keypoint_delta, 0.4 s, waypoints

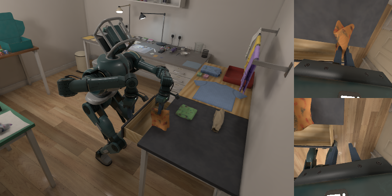R -50 615 736, 1 100 0, -27 0 -96, 36. L 128 687 855, -9 99 -14, -50 -17 -85, 9. Base. Camera 1592, 4 57 82, 100 -6 0

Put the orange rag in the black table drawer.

R500500500 L402527525497497495492497487 B500500500
